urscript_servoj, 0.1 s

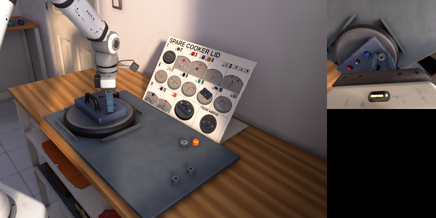R joints -1 27 109 0 44 56, 558 11 100, 0 0 -100, -82 -58 0, 24. Torso joints 502. Base. Camera -113 -517 557, 79 38 -48, 45 -89 3
servoj([-0.0210, 0.4646, 1.9072, 0.0029, 0.7683, 0.9765])
rq_move(200)
set_torso([0.502])
set_base([0.000, 0.000, 0.0000])

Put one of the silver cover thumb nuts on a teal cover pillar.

servoj([-0.0197, 0.4653, 1.9099, 0.0070, 0.7620, 1.4777])
rq_move(255)
set_base([0.000, 0.000, -0.0003])
